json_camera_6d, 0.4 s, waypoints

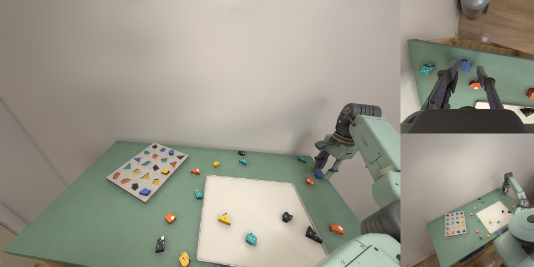R 501 148 595, -1 84 54, 3 54 -84, 41. Base. Camera 492, 0 -84 -54
{"arm": {"position": [0.501, 0.148, 0.595], "rotation": [0.999, -0.008, 0.031, 0.031, 0.537, -0.843], "gripper": 0.041}, "base": [0.000, 0.000, 0.000]}

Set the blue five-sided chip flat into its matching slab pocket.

{"arm": {"position": [0.501, 0.149, 0.598], "rotation": [0.999, -0.019, 0.026, 0.033, 0.541, -0.840], "gripper": 0.041}, "base": [0.000, 0.000, 0.000]}
